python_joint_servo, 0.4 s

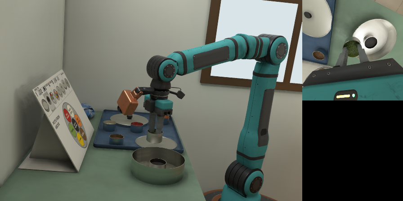R joints -34 -6 110 0 76 -3, 497 296 125, 0 0 -100, -60 80 0, 30. Camera 515 1439 511, 1 -97 -24, -99 -3 10
arm.servo_j([-0.597, -0.108, 1.918, -0.004, 1.327, -0.047])
arm.gripper.move(0.030)

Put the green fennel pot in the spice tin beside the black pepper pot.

arm.servo_j([-0.646, -0.104, 1.943, 0.003, 1.298, -0.001])
arm.gripper.move(0.035)
